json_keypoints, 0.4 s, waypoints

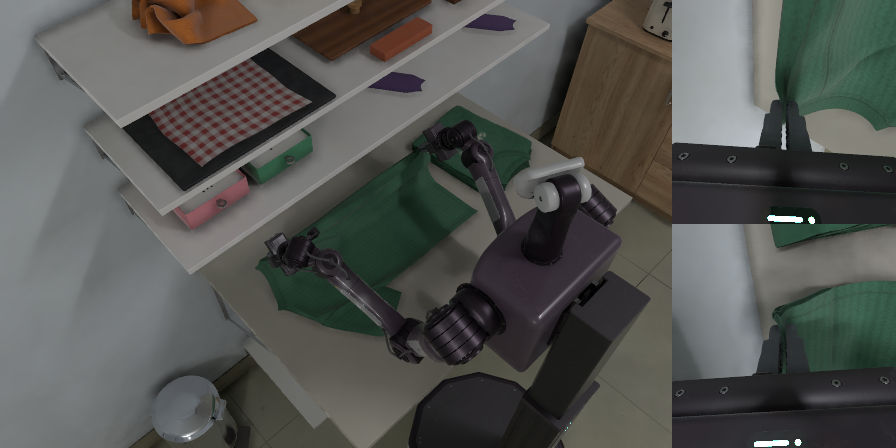R 656 -331 157, 67 -1 -74, -74 0 -67, 4. L 664 280 154, 67 3 -74, -74 1 -67, 4. Base. Camera -216 712 1495, 49 -37 -79, -66 -75 -6
{"right": {"points": [575.3, -329.8, 245.4, 665.1, -330.7, 164.9, 647.1, -330.7, 148.5]}, "left": {"points": [583.1, 276.4, 242.6, 655.1, 280.4, 145.9, 672.9, 280.2, 162.1]}, "base": [0.0, 0.0, 0.000]}

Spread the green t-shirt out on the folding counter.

{"right": {"points": [602.9, -330.7, 216.0, 681.6, -331.4, 124.9, 665.5, -331.1, 113.2]}, "left": {"points": [611.0, 275.8, 214.2, 673.3, 279.8, 111.2, 689.5, 279.6, 122.9]}, "base": [-0.2, 0.1, 0.000]}
